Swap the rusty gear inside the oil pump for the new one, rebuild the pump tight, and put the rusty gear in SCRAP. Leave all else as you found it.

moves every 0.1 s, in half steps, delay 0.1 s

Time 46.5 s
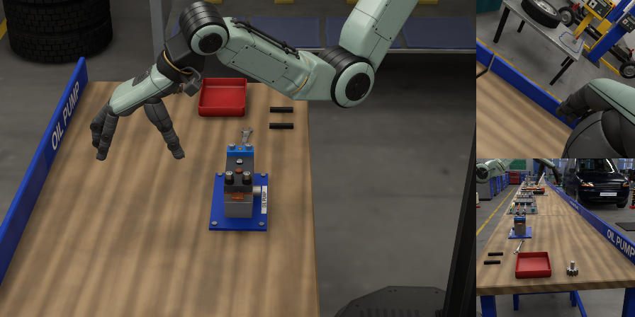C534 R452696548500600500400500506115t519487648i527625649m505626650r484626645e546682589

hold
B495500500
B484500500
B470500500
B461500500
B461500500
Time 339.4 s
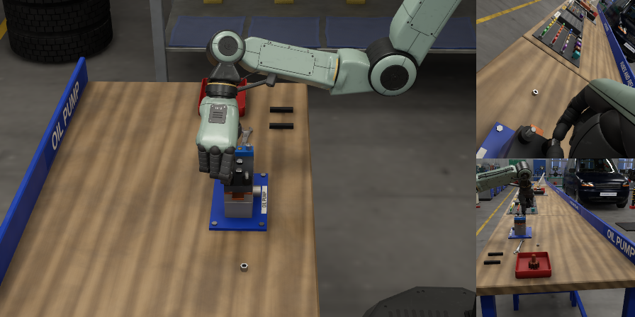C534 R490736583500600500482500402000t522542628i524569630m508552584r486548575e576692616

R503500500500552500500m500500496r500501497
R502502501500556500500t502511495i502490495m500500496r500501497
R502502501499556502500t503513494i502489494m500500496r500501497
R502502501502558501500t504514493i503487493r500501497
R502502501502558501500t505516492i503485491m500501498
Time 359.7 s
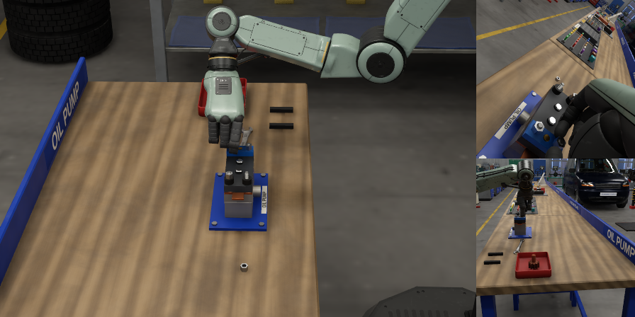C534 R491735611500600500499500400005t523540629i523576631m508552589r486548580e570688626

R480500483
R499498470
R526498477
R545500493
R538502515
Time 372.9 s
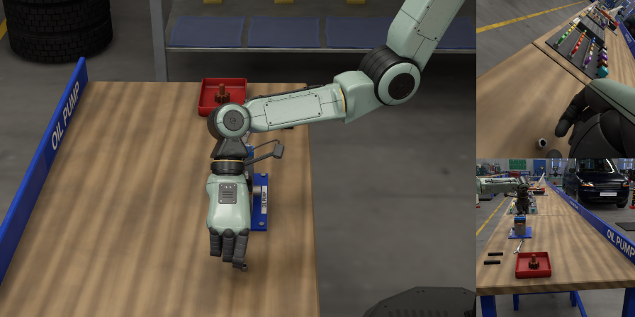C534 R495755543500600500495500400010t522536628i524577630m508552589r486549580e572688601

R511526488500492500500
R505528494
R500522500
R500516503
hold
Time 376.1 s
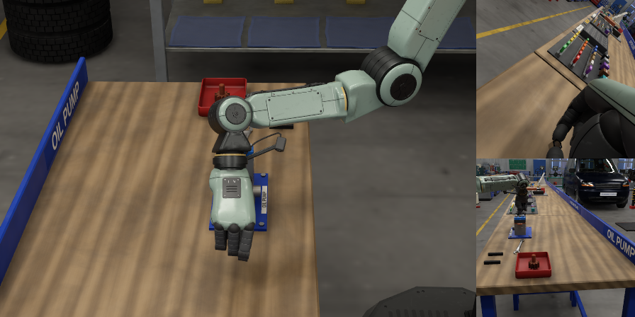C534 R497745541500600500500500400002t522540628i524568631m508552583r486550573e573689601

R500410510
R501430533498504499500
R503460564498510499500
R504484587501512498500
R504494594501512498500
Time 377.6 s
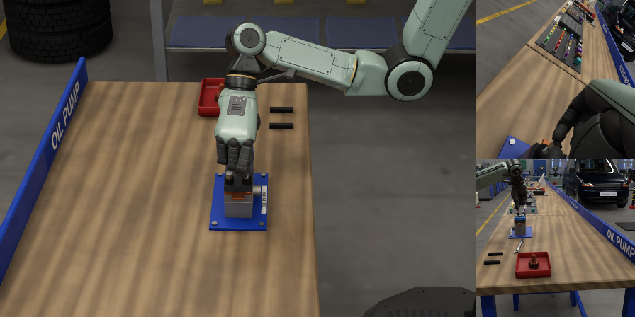C534 R499731582500600500481500402002t522540628i524568631m508552583r486550573e583694616

hold
R500502500
R500504500
R500506500
R500506500
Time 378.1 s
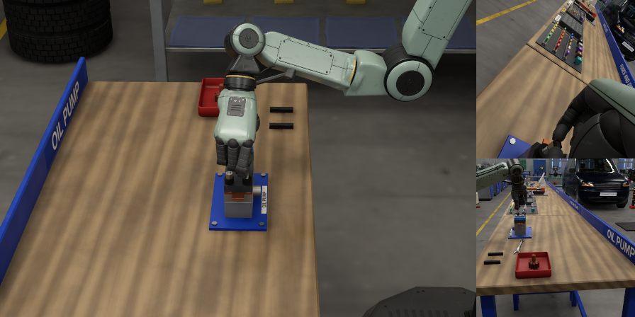C534 R499732582500600500481500402002t522540628i524568631m508552583r486550573e583694616

R500504500
R500504500
R500506500
R500506500
hold
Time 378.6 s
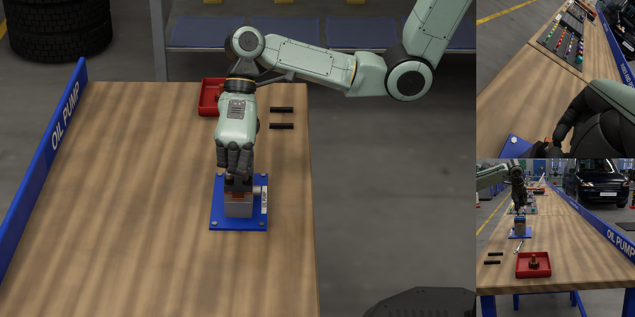C534 R499733582500600500481500402002t522540628i524568631m508552583r486550573e583694616

hold
R500500500
hold
hold
R500502500500508500500
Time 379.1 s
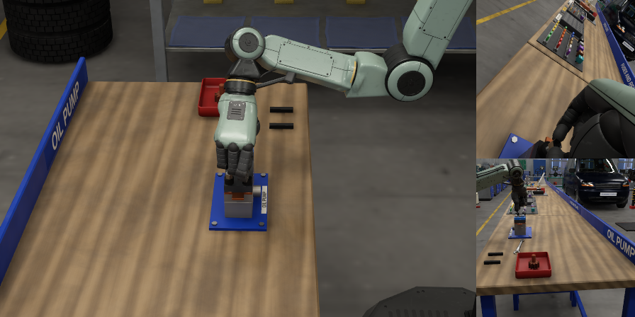C534 R499733582500600500481500402002t522540628i524568631m508552583r486550573e583694616

R500506500500516500500
R502506501500518500500
R502506501499516502500
R500504500499510502500
R499500502
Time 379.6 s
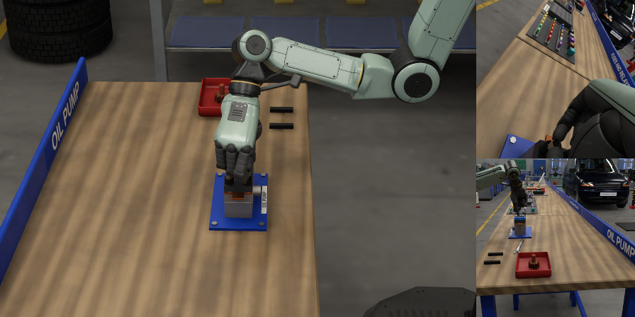C534 R499735582500600500468499405001t522540628i524568631m508552583r486550573e588696616

hold
hold
R499500502t501502500i500499499
R496500502501498498500t500501500i500499500
R496498502501482498500t500499500i500501500
R496498499500466500500
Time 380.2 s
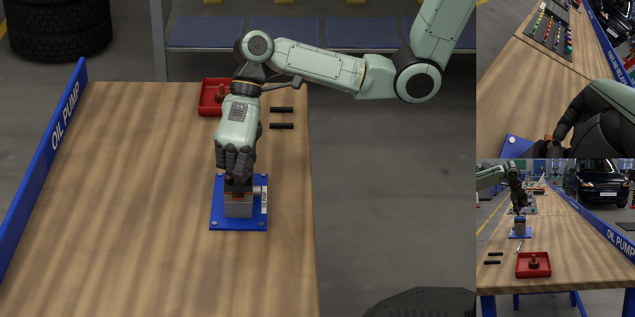C534 R499735582500600500470500405002t522540629i524569631m508552583r486550573e586695616

R488498499500460500500t500498500
R482498497500462500500i500501500
R487498491500476500500t500498500i500502500
R500500483t500499500i499504500m500500502r500499502
R525500486t500501500m500500504r500499504
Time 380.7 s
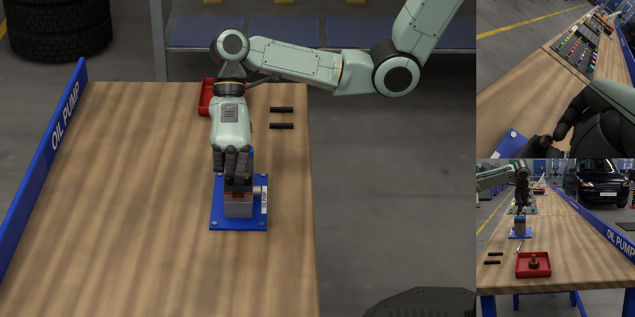C534 R496734581500600500499500400005t522538629i524571631m508552583r486550573e576691615

R544500497m500500505r500499505
R538500515m500500503
R518502526t505504499
R492500521m500500501
R475502511t500501500r500500501
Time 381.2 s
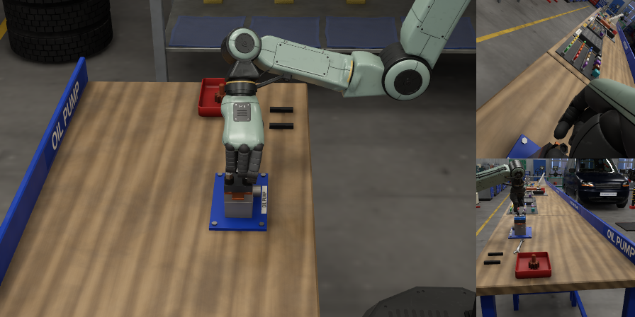C534 R502734583499600500499500400005t522539629i524574631m508552588r486548579e581694617

R466502503m500500501
R465500497t499499500
R482500484i501497498
R499498470
R526498477i500499500
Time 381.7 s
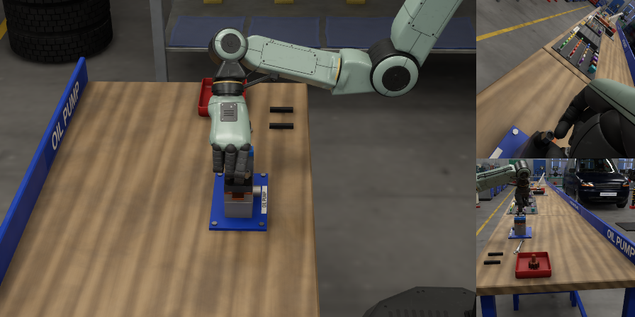C534 R496735582500600500499500400005t522539629i524574630m508552589r486548579e576691615

R544500494m500500501
R538502515t504502499
R520502527t506504499
R492500521
R475502511t500501500
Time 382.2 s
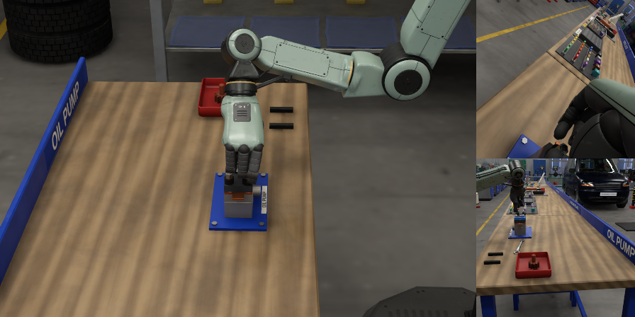C534 R502734584499600500499500400005t523539629i524573631m508552590r486548579e581694617

R466502503t499500500
R464500499i500498499
R479500485
R498498472
R528500475
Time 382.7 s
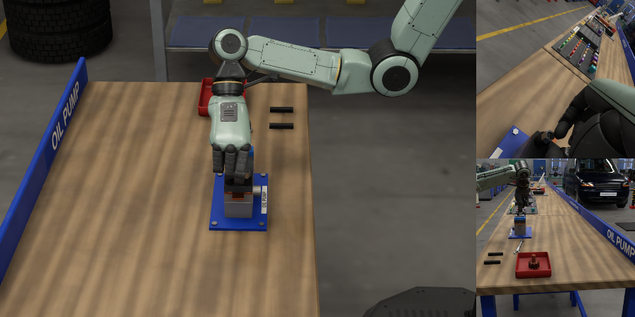C534 R496735582500600500499500400005t522539629i524574631m508552590r486548579e576691615

R545500493
R538502515
R520502527t506504498
R494500523
R475502511t500501500
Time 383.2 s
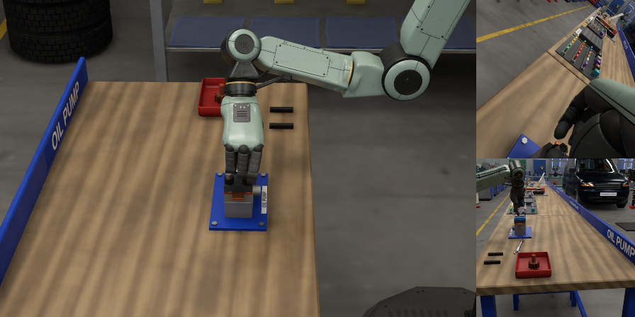C534 R502734583499600500499500400005t523539629i524574631m508552590r486548579e581694617

R466502503
R464500499t499500500
R479500485
R498498472
R528498475
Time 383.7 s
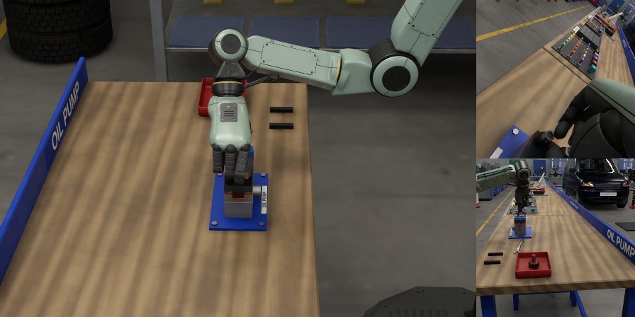C534 R496735582500600500499500400005t522539629i524574631m508552590r486548579e576691615

R545500493
R538502515t504502500
R520504527t506504499
R494500523
R476500512t500501500
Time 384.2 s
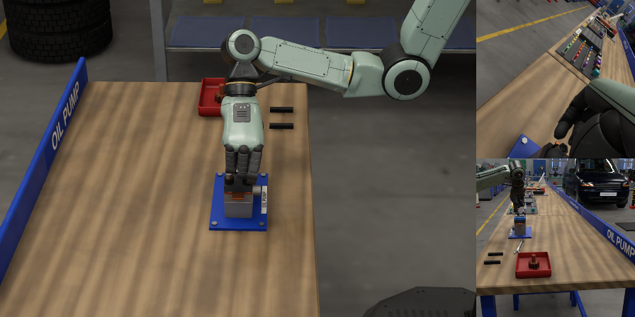C534 R502735583499600500499500400005t523539629i524574631m508552590r486548579e581694617

R466500503
R462500502t499500500
R479502502
hold
R501498498
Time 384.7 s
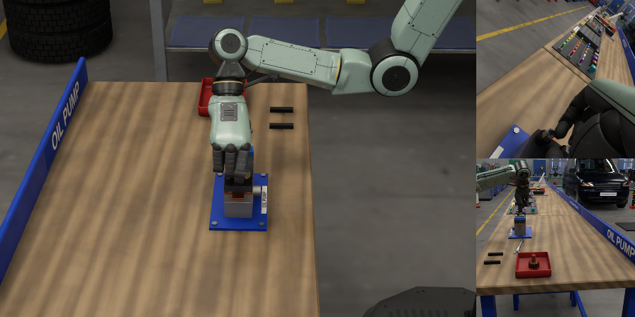C534 R496735584500600500499500400004t522540629i524574631m508552590r486548579e576691617

hold
hold
hold
hold
R500502500
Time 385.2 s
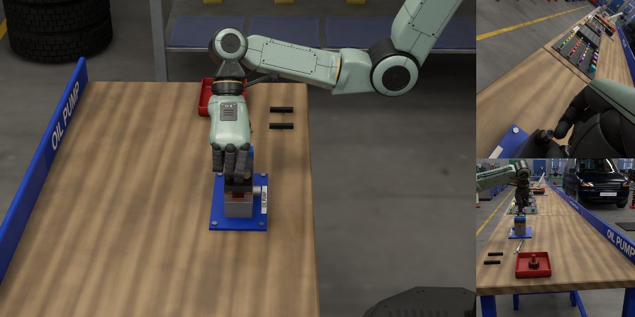C534 R496735584500600500499500400004t522540629i524574631m508552590r486548579e576691617

hold
R500500500
hold
hold
R502500484
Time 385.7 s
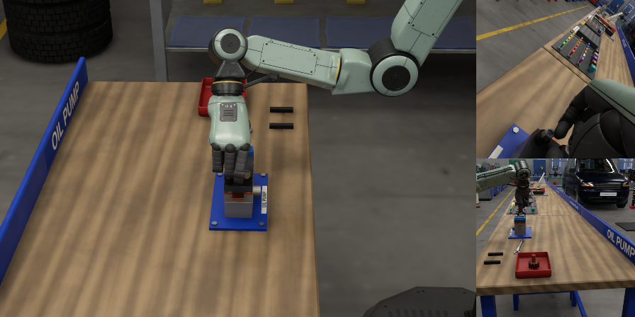C534 R496735584500600500499500400004t522540629i524574631m508552590r486548579e576691617

R505500469
R525500476
R544500494
R538502515t504501499
R522502528t507504498
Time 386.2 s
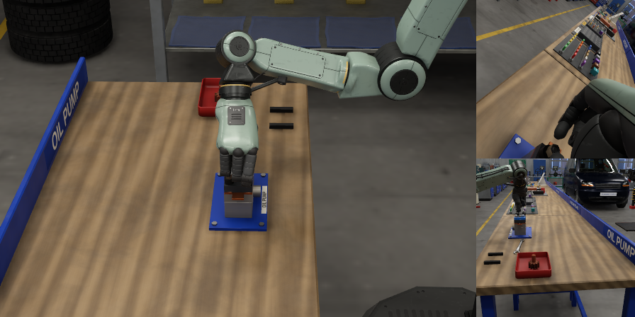C534 R502735581500600500499500400007t520537629i524574631m508552590r486548579e581694616

R494498523t503503499
R475500511t500501500
R466502503
R462500497
R479500485
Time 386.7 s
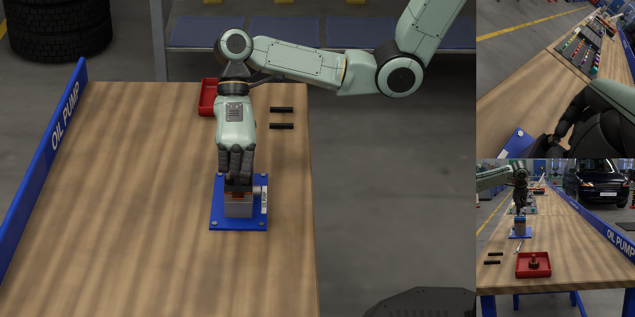C534 R496735583500600500499500400005t523539629i524575631m508552590r486548579e576692616

R498498472
R528500475
R545500493
R538502515
R520502527t506504499
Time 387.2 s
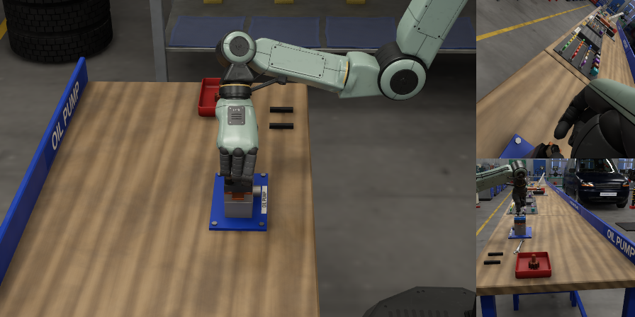C534 R502735581500600500499500400007t521537629i524574631m508552590r486548579e581694616

R494500523
R476502512t500501500
R466502503
R462500497t499500500
R479500485
